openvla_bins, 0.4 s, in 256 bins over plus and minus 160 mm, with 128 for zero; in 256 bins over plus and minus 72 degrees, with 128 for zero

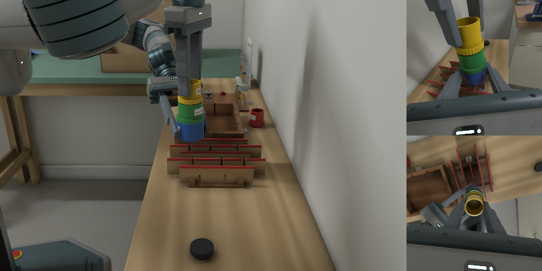R -29 -104 803, 0 91 41, -39 38 -84, 45. L -28 -14 841, 31 73 -61, -94 14 -31, 58. Base. Camera 427, 0 -91 -41

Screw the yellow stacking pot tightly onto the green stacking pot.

128 128 128 128 192 157 84 128 128 128 128 128 128 105 128 128 128
